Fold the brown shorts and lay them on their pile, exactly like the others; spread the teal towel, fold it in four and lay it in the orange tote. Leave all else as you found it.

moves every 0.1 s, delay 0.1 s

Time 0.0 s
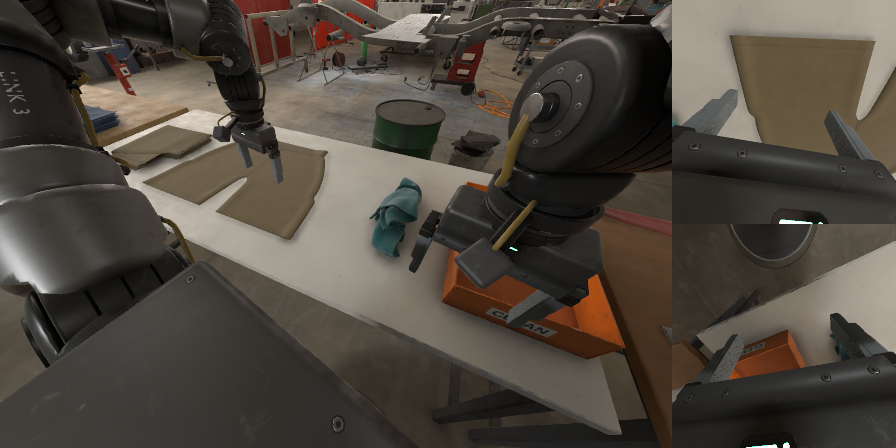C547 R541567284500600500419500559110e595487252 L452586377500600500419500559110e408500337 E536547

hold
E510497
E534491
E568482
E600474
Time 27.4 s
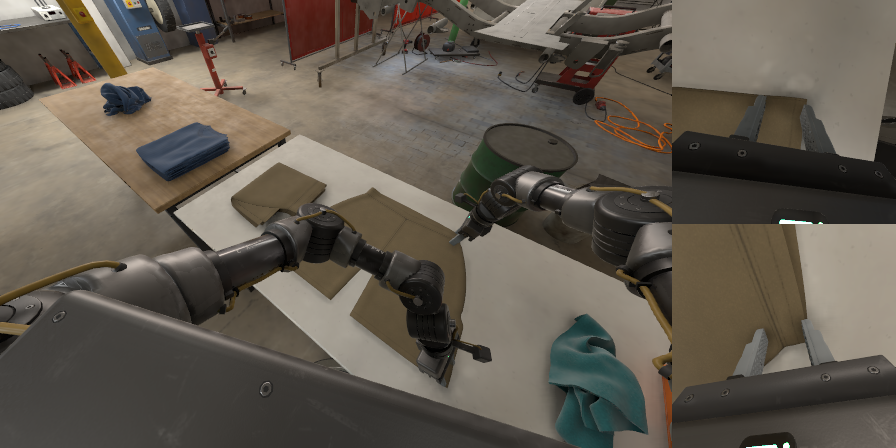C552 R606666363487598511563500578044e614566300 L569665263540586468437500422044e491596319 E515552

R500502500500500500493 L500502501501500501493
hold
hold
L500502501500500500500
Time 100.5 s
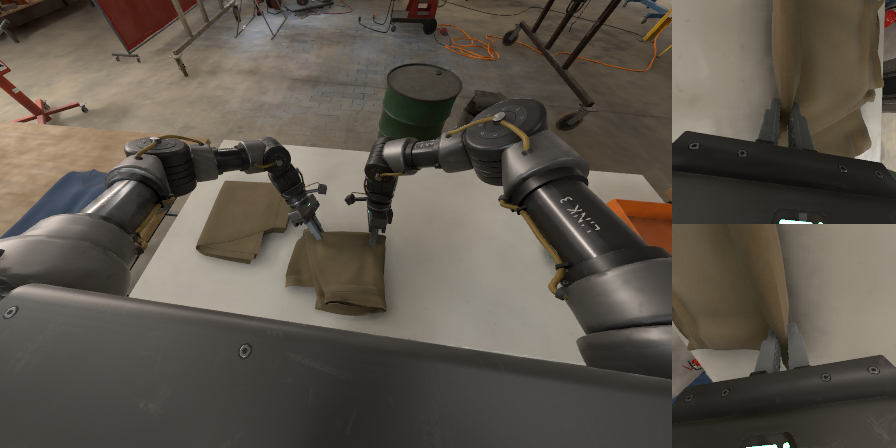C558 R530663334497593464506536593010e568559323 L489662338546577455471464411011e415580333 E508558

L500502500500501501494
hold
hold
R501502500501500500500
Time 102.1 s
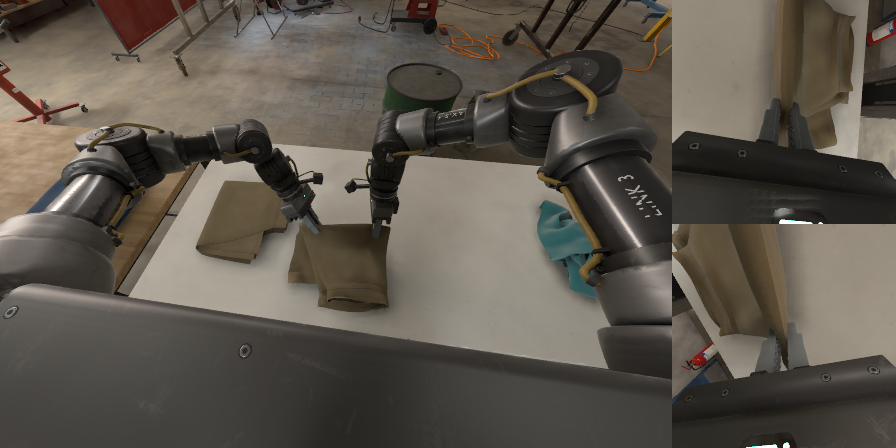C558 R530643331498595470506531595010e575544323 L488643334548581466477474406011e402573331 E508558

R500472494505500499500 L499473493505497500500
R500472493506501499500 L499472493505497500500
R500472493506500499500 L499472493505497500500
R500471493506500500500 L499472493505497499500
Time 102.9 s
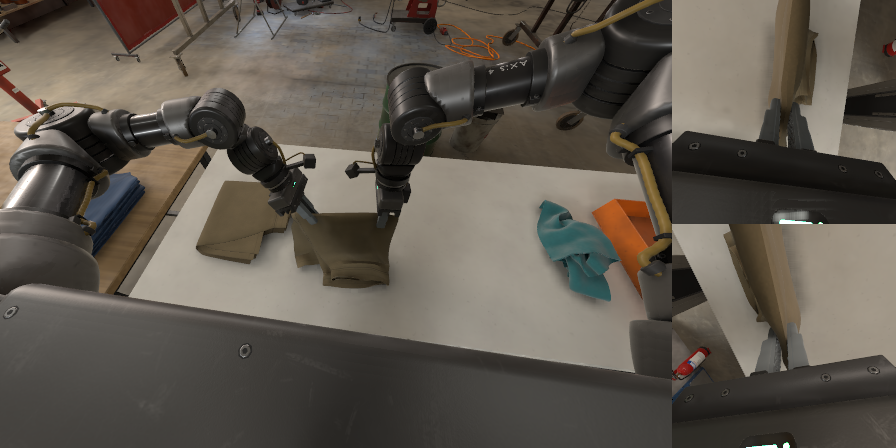C558 R529622326499599484507516599010e583526319 L488622329551584481485487402011e393563328 E508558

R500471496505500500500e503474491 L500471496504497500500e495478501
R500471496505500500500 L499471496504498500500
R500471496505500500500 L499471497504498500500
R500471496504500499500 L500471497503498500500
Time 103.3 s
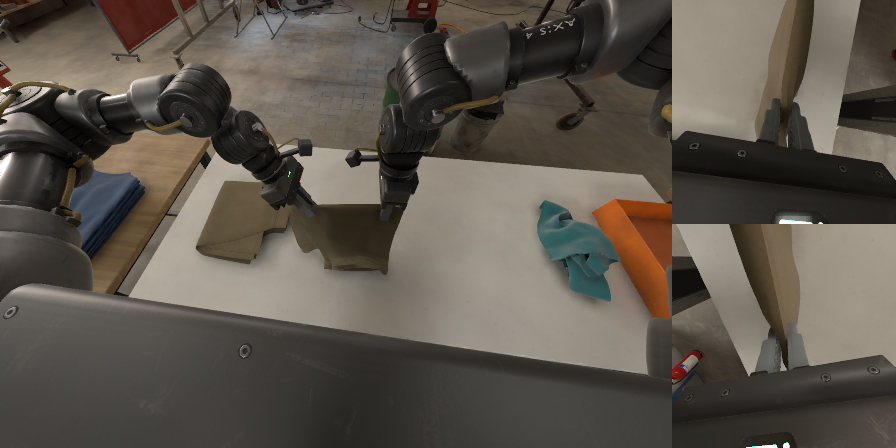C558 R529609324499600492507508599010e584516316 L488610327552585489489494401011e391555328 E508558

R500471498504500499500 L500471498503498500500
R500472498504500500500 L499472497503498500500
R500476498504500500500 L499476498503498500500
R500482498503500500500 L500482498503498500500
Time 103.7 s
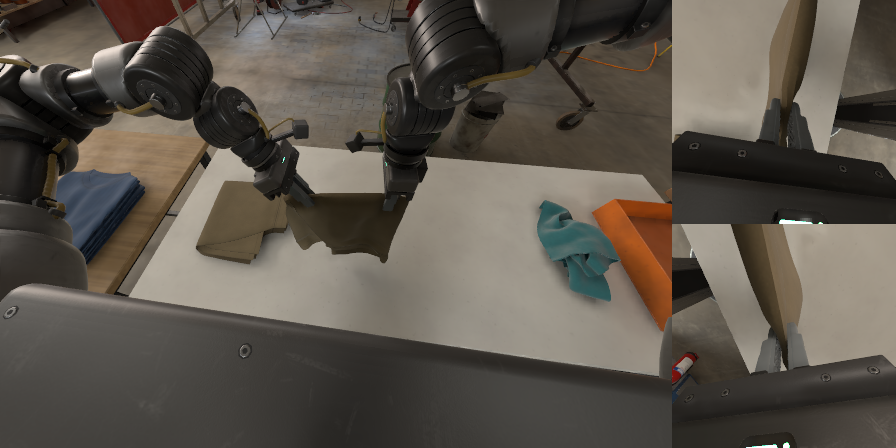C558 R529598324500600498507502600010e586507312 L488598326553585494492498400011e391547328 E508558

R501490499 L500490499
hold
hold
hold
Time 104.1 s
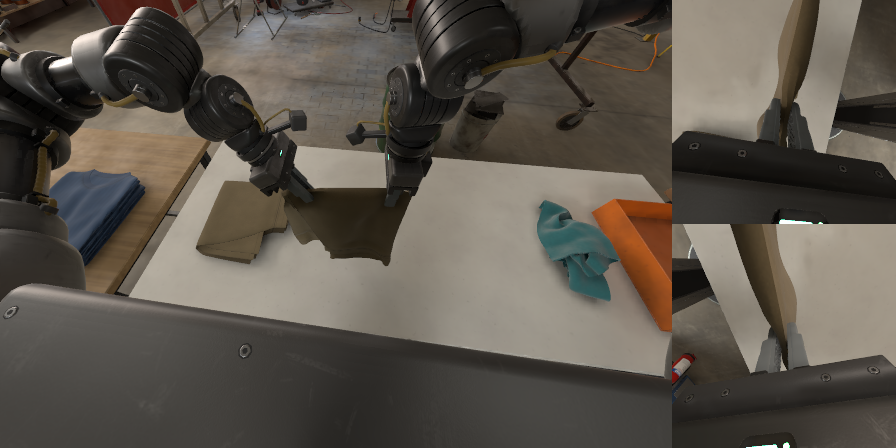C558 R529595323500600500507500600010e586504310 L488595326553585497493500400011e391544328 E508558

hold
hold
hold
hold
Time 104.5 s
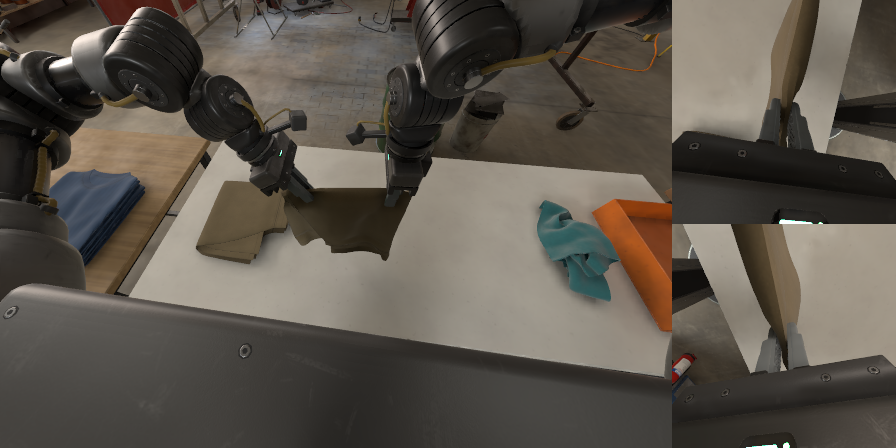C558 R529595323500600500507500600010e586504310 L488595326553585497493500400011e391544328 E508558

hold
hold
hold
hold
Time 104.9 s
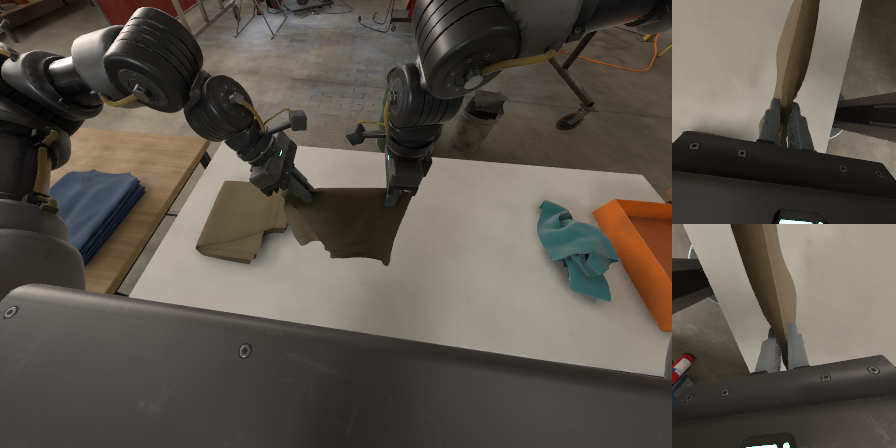C558 R529595323500600500507500600010e586504310 L488595326553585497493500400011e391544328 E508558

hold
hold
hold
B500500501
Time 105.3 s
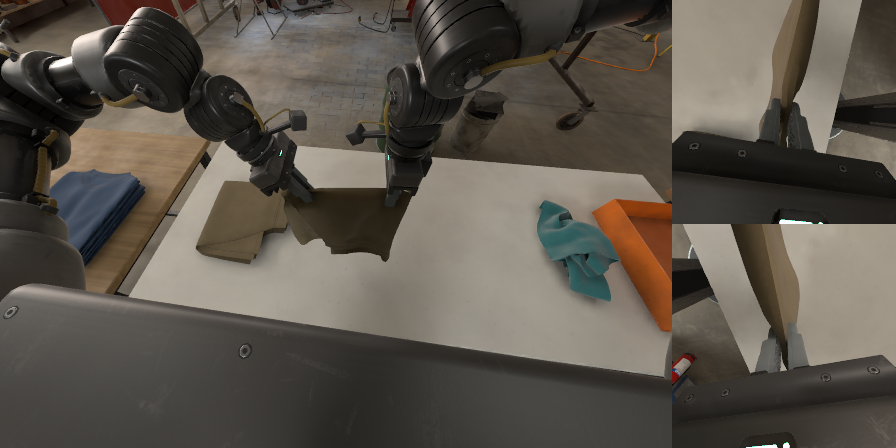C558 R529595323500600500507500600010e586504310 L488595326553585497493500400011e391544328 E508558

B500500510
B500500525
R499499500 L498500500 B500500543
R497499500 B500500557
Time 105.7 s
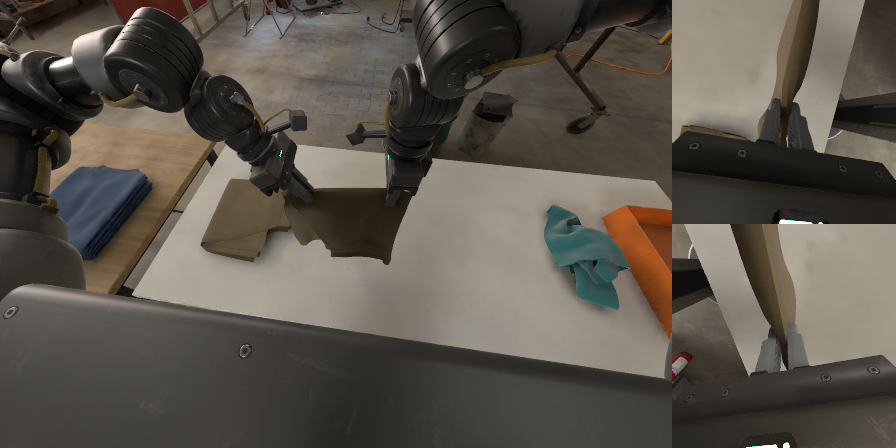C558 R529595323500600500507500600010e587504308 L487595326553585497493500400011e391544330 E508558

B500500567
R498499500 B500500572
L499499499 B500500571
L500499499 B500500568
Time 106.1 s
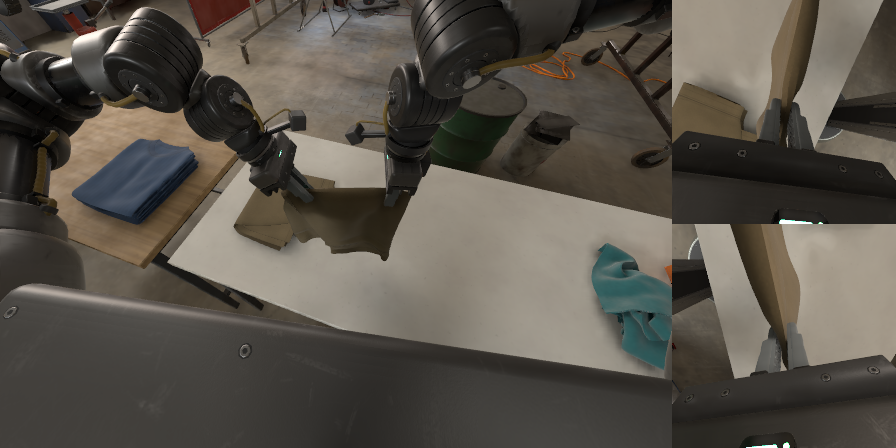C558 R529595323500600500507500600010e589504307 L488595326553585497493500400010e394544331 E508558

B500500559
B500500546
B500500531
L502500500 B500500515
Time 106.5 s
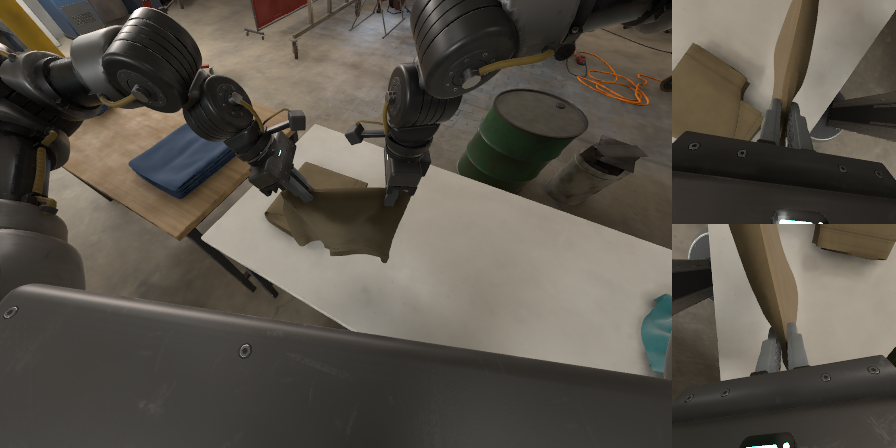C558 R529595323500600500507500600009e587504309 L487595326553585497493500400010e392544329 E508558

R503500499 B504500510
R504500499 B510500519
R502500501 B519501537
R498500503 B526501553
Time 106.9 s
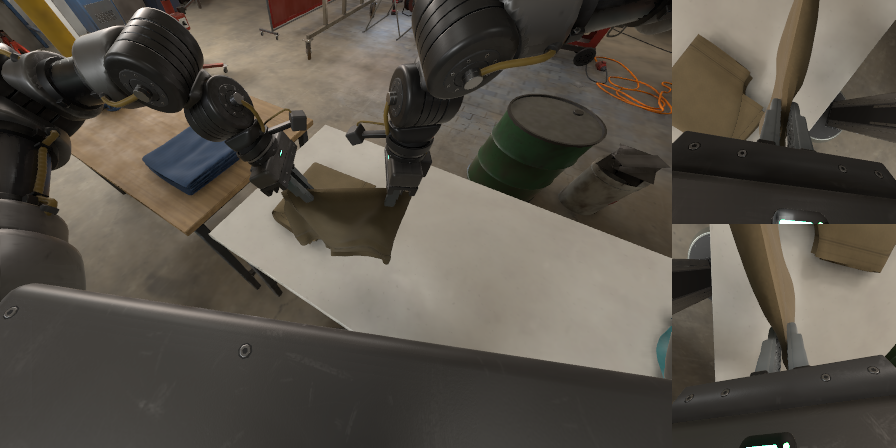C558 R529595324499600500507500600009e586504309 L487595327553585497493501400010e391544330 E508558

B531502563
R497500502 L496500502 B534502570
L498499500 B536502573
B535502570
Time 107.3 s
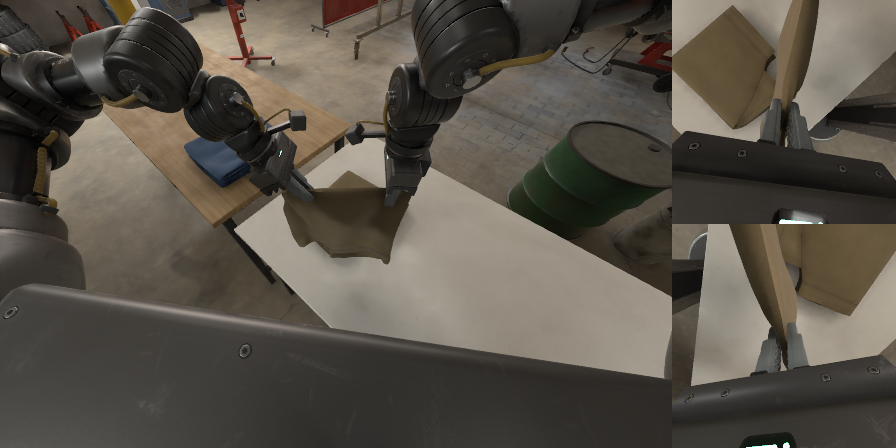C558 R529595323500600500507500600009e588504305 L488595326553585496493500400009e393544328 E508558

B532502567
B527502556
B522501543
B513501526
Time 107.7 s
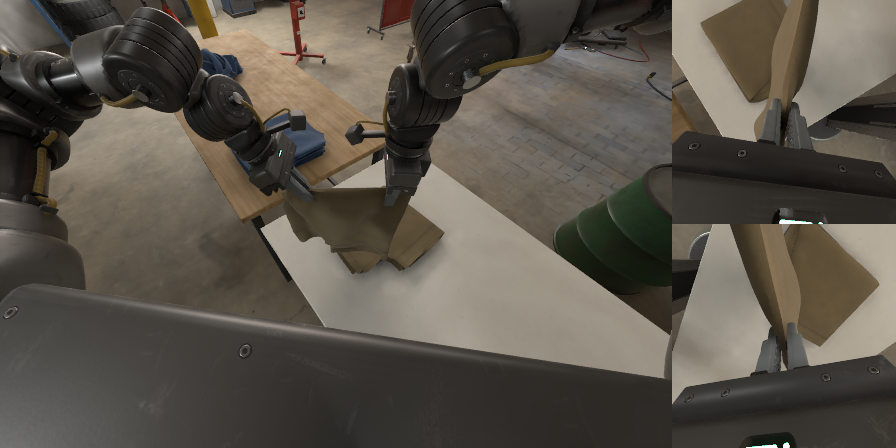C558 R529595323500600500507500600009e587504307 L487595326553585496493500400009e392544328 E508558

L502499497
R504498496
hold
hold
